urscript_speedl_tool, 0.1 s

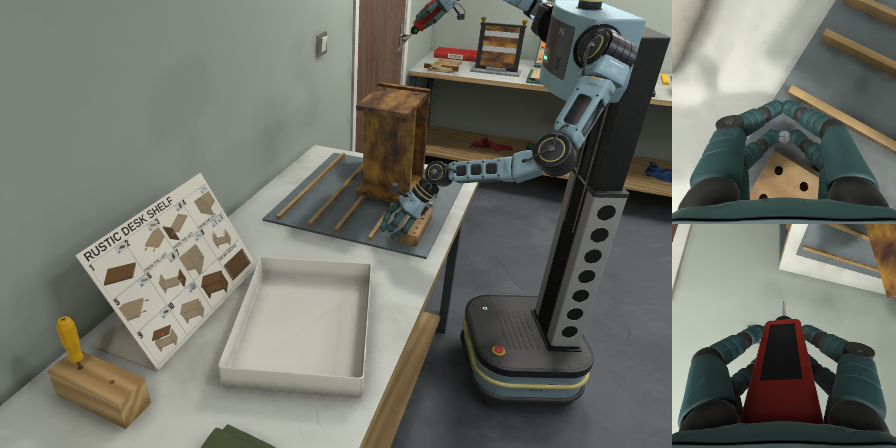R 315 354 2014, -74 67 9, -11 0 -99, 35, tips 19 -27 129, 19 24 129, -19 25 130, -19 -24 130. L 161 818 1328, -62 78 -7, -12 0 99, 0, tips 19 5 131, 19 -8 131, -19 -13 130, -19 14 131. Base. Camera 869, 0 52 86, 100 -1 0

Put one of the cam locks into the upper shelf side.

speedl(in_tool([0.000, 0.000, 0.000, 0.00, 0.00, 0.00]), a=5) # right
rq_move(210) # right
set_thumb([0.000, 0.000, 0.000]) # right
set_index([0.000, 0.000, 0.000]) # right
set_middle([0.000, 0.000, 0.000]) # right
set_ring([0.000, 0.000, 0.000]) # right
speedl(in_tool([0.025, -0.058, -0.199, 0.00, 0.00, 0.00]), a=5) # left
rq_move(255) # left
set_thumb([0.000, 0.000, 0.000]) # left
set_index([0.000, 0.000, 0.000]) # left
set_middle([0.000, 0.000, 0.000]) # left
set_ring([0.000, 0.000, 0.000]) # left
set_base([0.000, 0.000, 0.00])
